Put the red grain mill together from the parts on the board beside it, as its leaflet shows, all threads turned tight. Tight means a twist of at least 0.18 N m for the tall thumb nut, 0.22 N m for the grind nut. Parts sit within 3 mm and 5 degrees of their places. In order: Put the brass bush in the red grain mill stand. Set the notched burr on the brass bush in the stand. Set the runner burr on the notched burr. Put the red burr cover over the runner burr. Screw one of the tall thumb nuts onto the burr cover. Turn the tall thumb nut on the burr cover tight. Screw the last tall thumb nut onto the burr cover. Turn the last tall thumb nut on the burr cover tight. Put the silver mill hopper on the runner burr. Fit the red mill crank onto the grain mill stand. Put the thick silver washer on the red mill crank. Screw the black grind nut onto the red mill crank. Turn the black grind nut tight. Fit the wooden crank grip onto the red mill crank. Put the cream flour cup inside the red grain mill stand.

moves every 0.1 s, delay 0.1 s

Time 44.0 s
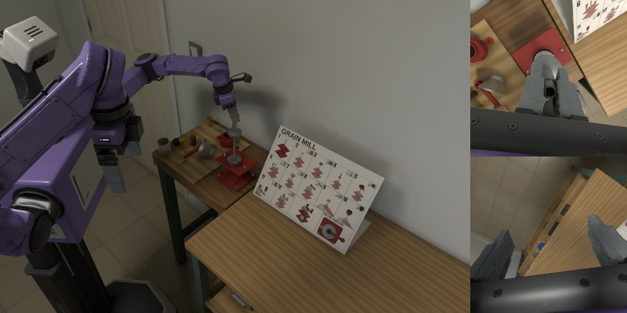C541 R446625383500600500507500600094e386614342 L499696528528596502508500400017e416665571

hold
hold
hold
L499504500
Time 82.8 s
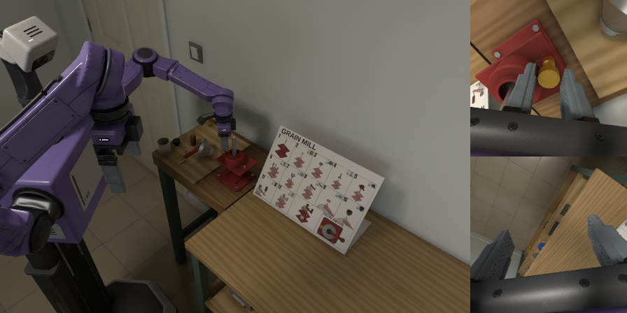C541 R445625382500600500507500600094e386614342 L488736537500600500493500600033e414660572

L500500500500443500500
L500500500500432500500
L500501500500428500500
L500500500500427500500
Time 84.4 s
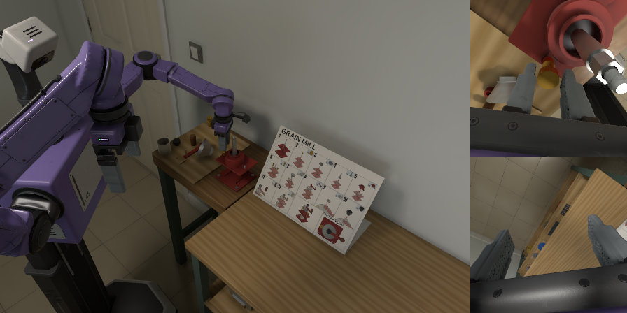C541 R445625382500600500507500600094e386614343 L488736537500600500482500402033e413664573

L500500500500426500500
L500500500500427500500
L505500505500425500500
L507503507497425501500
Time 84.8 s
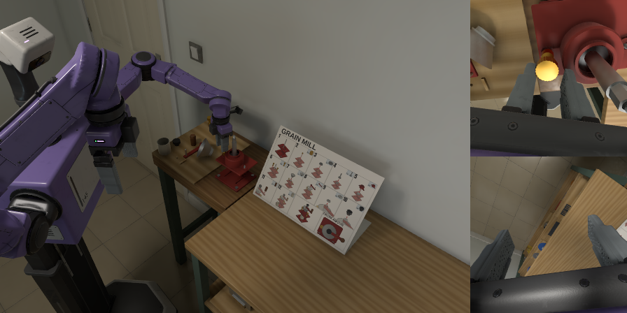C541 R443624381501600501507499600094e386614343 L486735535502600502557501418033e413665573

L504504504498441501500
L500500500499464500500
L499497498500483500500
L499499497500494501483
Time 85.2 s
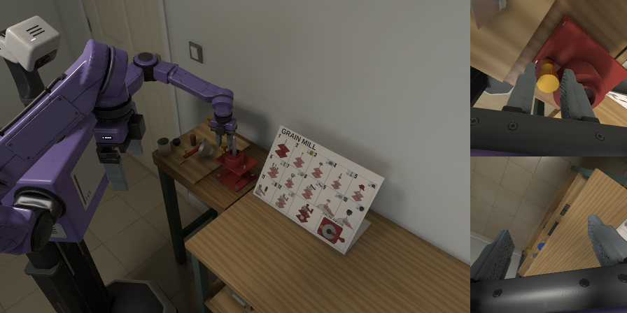C541 R446625384500600500507500600094e386614343 L488736538501600500596499473033e413666573

hold
hold
hold
L501501500500502500500
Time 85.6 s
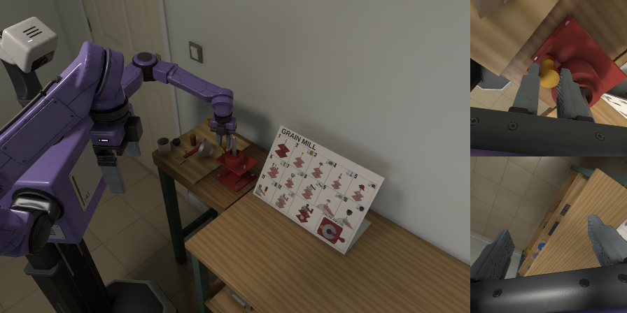C541 R445625382500600500507500600094e386614343 L487736537500600500598500478025e413665573

L501502500500516500500
L501502500500537500500
L501502500500556500500
L501502500500567500500e501502500
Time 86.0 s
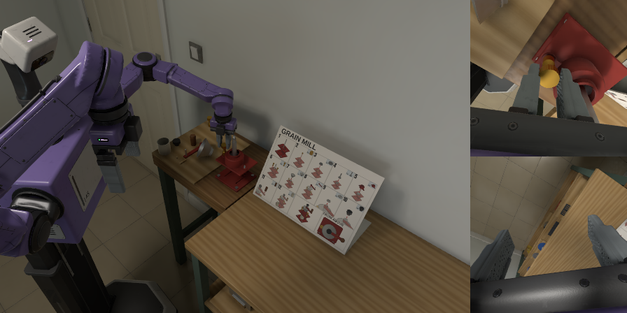C541 R445625382500600500507500600094e386614343 L487736537500600500594500466025e413665573

L501502500500571500500
L501502500500572500500
L501502500500572500500
L501502500500572500500
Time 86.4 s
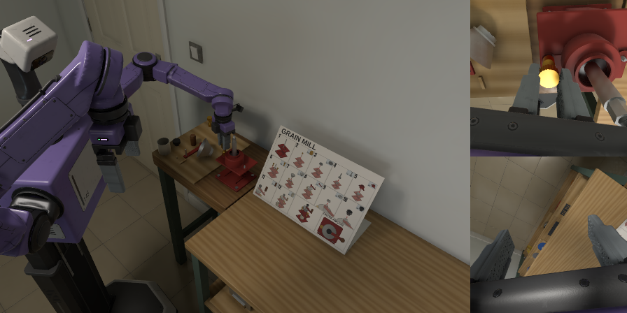C541 R445625382500600500507500600094e386614342 L487736537500600500547500412025e413665573

L501502500500572500500
L501502500500572499500
L501502500500572499500
L501502500500573499500
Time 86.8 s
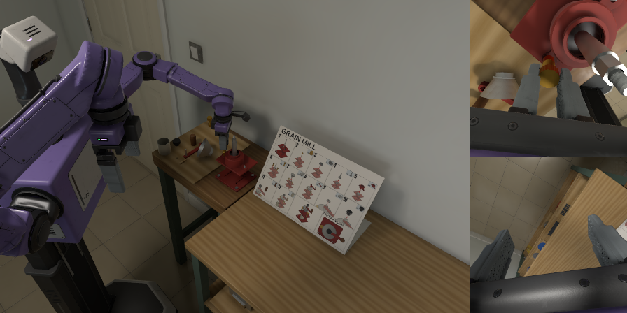C541 R445625382500600500507500600094e386614342 L487736537500600500472500404025e413664573

L501502499500573500500
L501502499500573500500
L501502499500572500500
L501502499500572500500
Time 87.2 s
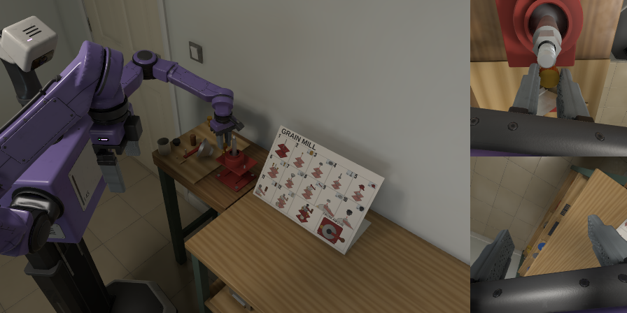C541 R445625382500600500507500600094e386614342 L487736538500600500413500451025e413663572

L501502499500572500500
L500502499500572500500
L500502499500572500500
L500502499500573500500
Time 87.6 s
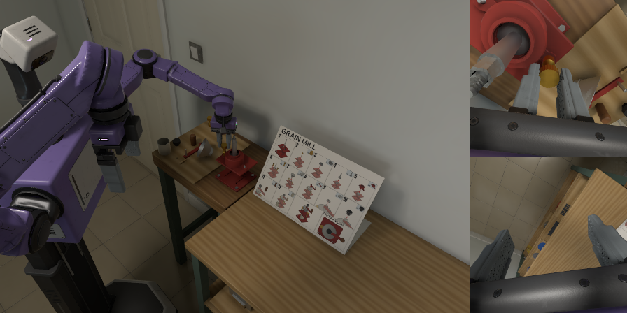C541 R445625382500600500507500600094e386614342 L488736538500600500403500526025e414662572

L500502499501573499500
L500502499500572500500e500500500
L500502499500557500500
L499502499500536500500
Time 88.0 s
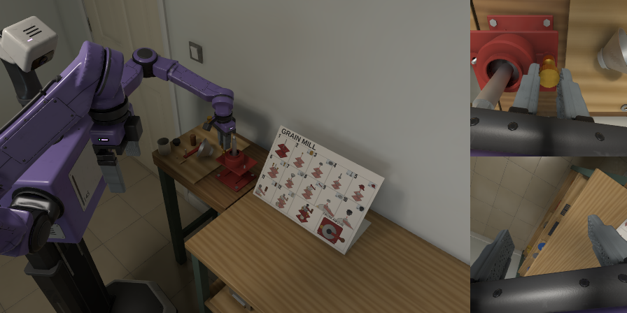C541 R445625382500600500507500600094e386614342 L488736537500600500449500586025e414661572

hold
hold
hold
hold
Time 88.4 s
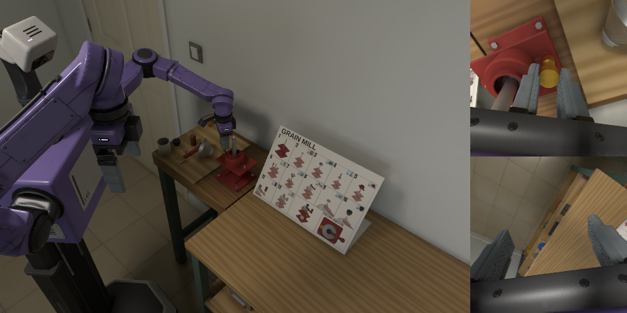C541 R445625382500600500507500600094e386614342 L488736537500600500477500597025e414661572

L500502500500510500500
L500502500500517500500
L500502500500517500500
hold
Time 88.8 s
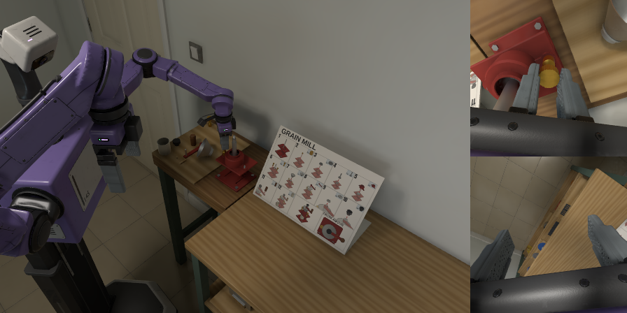C541 R445625382500600500507500600094e386614342 L488736537500600500486500599025e414661572

hold
hold
hold
L499502500500502500510
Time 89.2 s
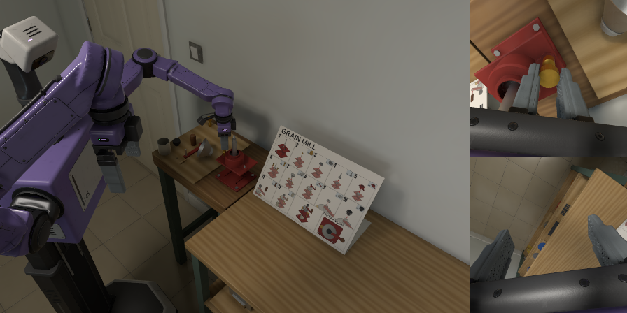C541 R445625382500600500507500600094e386614342 L488736537500600500492500600025e414661572

hold
hold
hold
L500500499500497500500
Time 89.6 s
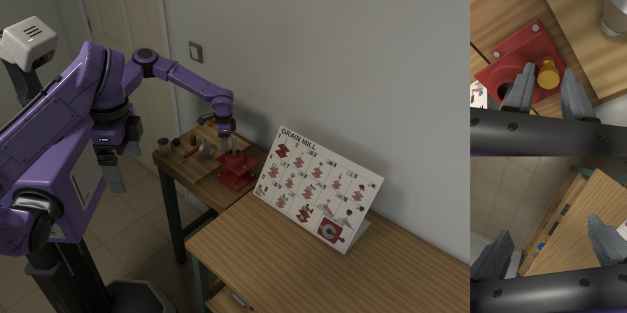C541 R446625382500600500507500600094e386614342 L488736537500600500493500600035e414661572

L500499499500478500500
L500498499500455500500
L500498500500437500500
L500498500500429500500
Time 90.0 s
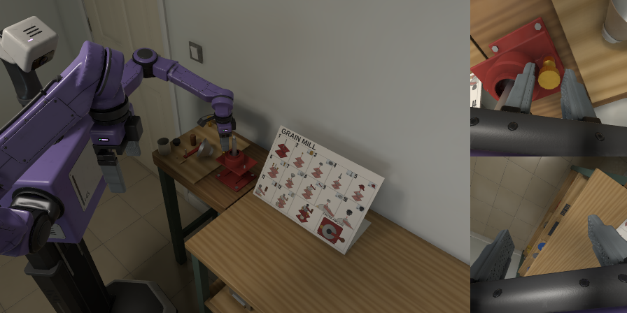C541 R445625382500600500507500600094e386614342 L488736537500600500475500597035e414661572

L505498506499424500500
L510497511497421500500
L513498516495419500500
R506500510 L504503508496421501500
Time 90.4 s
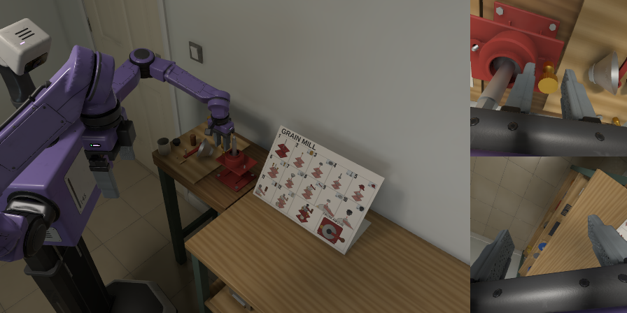C541 R444625380501600501507499600094e386614342 L486734535502600503415500552035e413662572

L499498499498423500500
L496494493500424499500
L497494494500424499500
R499500499 L500498498500424500500
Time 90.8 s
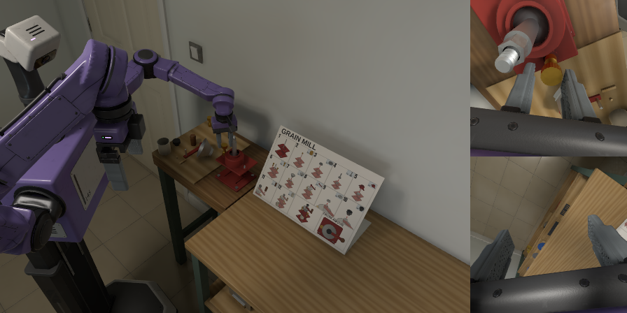C541 R446625383500600500507500600094e387614343 L488735538500600500405500470035e413662572

R503500505 L502500503499424500500e500507501
L501499504499428500500
L498490505500443499500
R498500497 L495483509500461498500
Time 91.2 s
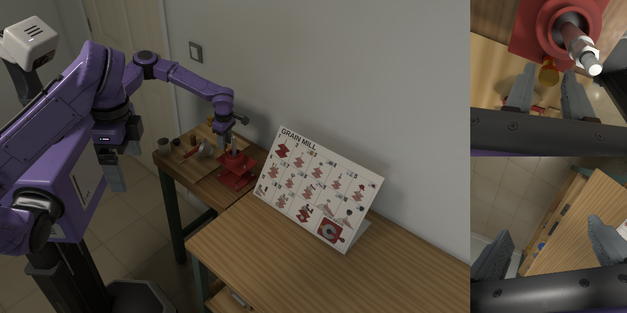C541 R446625383500600500507500600094e386614342 L488734538500600500457500410035e413664573

L491487524501473496500
L488497542502478493503
L484508556503479491500
L482513563504479490500
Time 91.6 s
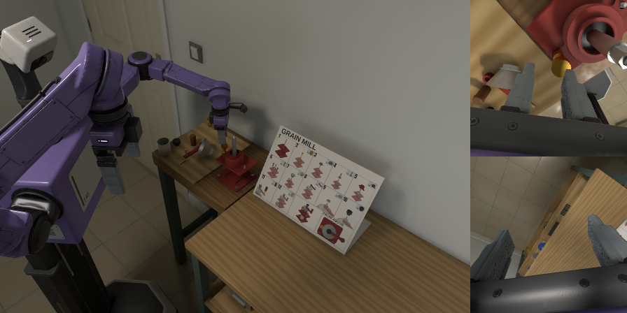C541 R445625382500600500507500600094e386614342 L486730543504600501495501400038e407666576

L480515564504478490500
L480514563504478490503
L480513563505478490500
L480513564505478490500
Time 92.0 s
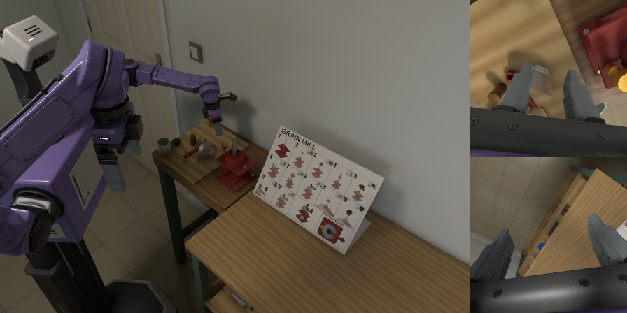C541 R445625383500600500507500600094e386614342 L480735564514599506519504402041e391676579

L480514565505478490500
L480515565504478490503
L480514565504479489500
L479513565504479489500
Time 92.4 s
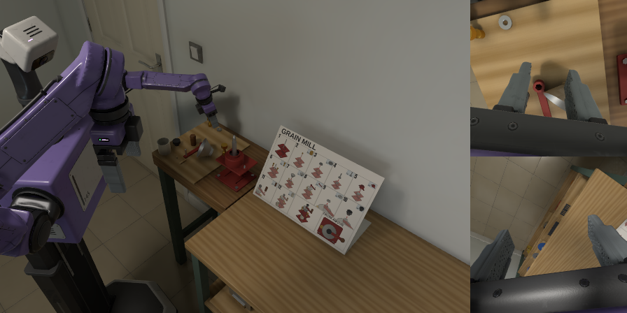C541 R445625382500600500507500600094e386614342 L474739584522596515542505410044e378684579

L479512564505479490500
L480512561504479490500
L483511553504482492500
L486509542503486493500
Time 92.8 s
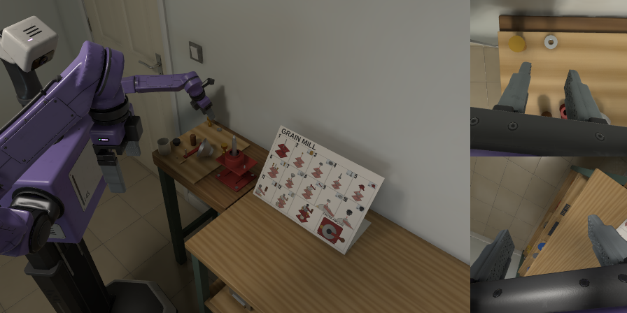C541 R445625382500600500507500600094e386614342 L468743604529592525562502422044e369690576

L491506526502491496500
L496502513
hold
hold
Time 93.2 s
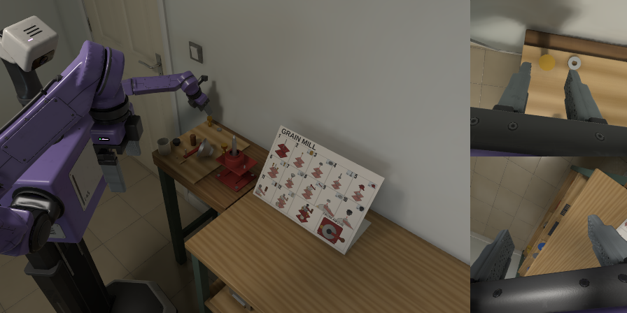C541 R445625383500600500507500600094e386614342 L464746615531590531572499431044e367693575

hold
hold
L503509503501500500500
L506518506
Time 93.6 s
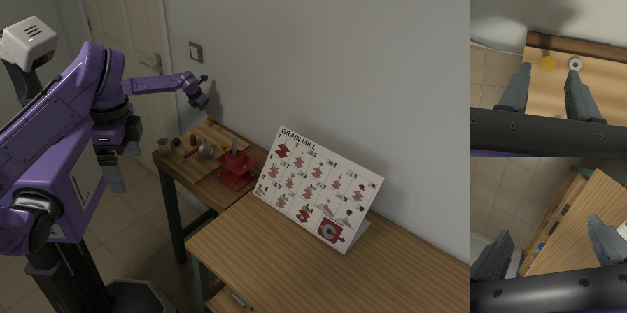C541 R445625382500600500507500600094e386614342 L464746615530590531572500431044e367693575

L509526509
L510527510
L509524509
L506520507
